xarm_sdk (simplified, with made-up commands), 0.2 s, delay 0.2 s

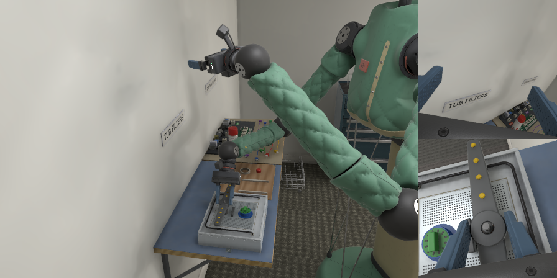R 741 16 103, 25 60 -76, 92 -40 0, 43. L 781 116 698, 38 -92 -7, -91 -39 13, 110. Camera 936 1116 884, -12 -90 -41, -98 17 -7
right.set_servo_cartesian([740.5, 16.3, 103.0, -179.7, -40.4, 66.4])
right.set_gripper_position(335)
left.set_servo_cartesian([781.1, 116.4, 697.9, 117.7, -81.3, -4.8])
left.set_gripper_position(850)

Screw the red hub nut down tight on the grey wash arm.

right.set_servo_cartesian([740.6, 16.7, 101.5, -179.7, -40.4, 66.4])
right.set_gripper_position(436)
left.set_servo_cartesian([781.3, 116.4, 697.9, 118.1, -81.3, -5.2])
